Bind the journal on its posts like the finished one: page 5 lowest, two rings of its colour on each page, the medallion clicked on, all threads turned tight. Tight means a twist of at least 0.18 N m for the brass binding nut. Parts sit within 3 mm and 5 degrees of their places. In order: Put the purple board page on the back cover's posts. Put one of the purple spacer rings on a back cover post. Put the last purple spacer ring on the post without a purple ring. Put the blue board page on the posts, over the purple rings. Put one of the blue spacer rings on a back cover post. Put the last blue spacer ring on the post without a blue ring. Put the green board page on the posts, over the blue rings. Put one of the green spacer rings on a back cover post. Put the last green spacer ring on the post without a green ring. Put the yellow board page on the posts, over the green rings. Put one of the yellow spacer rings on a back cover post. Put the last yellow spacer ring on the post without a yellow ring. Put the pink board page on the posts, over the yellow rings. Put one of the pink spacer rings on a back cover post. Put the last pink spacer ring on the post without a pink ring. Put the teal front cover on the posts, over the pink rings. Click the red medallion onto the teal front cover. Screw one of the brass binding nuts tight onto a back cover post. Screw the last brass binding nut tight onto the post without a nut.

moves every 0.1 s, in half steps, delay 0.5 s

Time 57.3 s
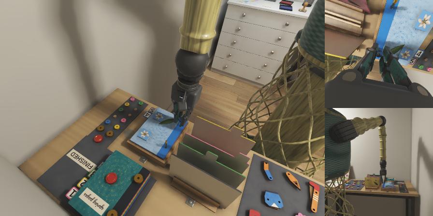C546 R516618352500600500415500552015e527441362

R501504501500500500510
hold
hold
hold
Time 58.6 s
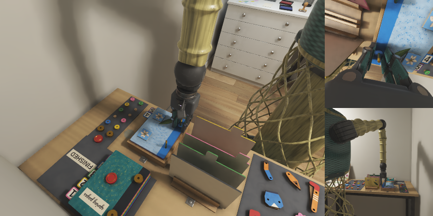C546 R517627352500600500415500552025e525450358

R407496512e446512581
R398516515
R397520514
R400520514
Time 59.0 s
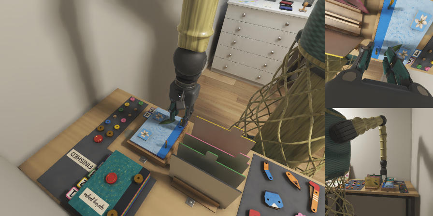C546 R512614353500600500415499552034e525438367

R401520513
R401520513
R398520513
R397520514
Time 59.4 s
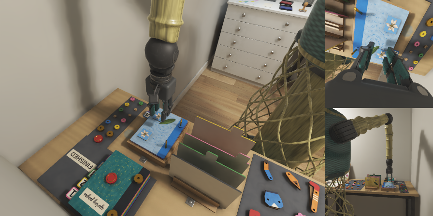C546 R491615355500600500415500552034e513443384

R401520513
R408518511
R420516511499500501500
R441512506
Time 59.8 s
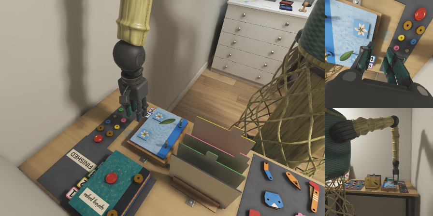C546 R469620358500600501415500552034e504454397

R462508505
R483502497
hold
R501498499
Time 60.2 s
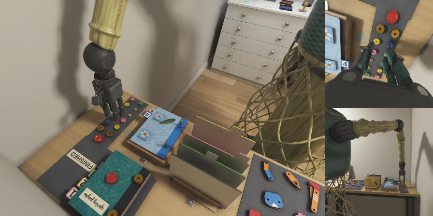C546 R449624361501600500415500552034e498466406

hold
hold
hold
hold
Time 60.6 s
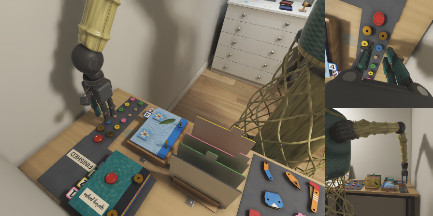C546 R444625362500600500415500552034e497470407

hold
hold
R501498499
hold
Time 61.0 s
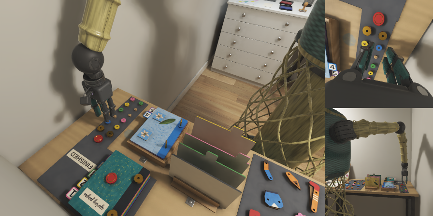C546 R444625362500600500415500552034e497469407

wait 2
R501518499500500500493
R500538500
R500542500
R500536500500498500500
R501528499
R503524500
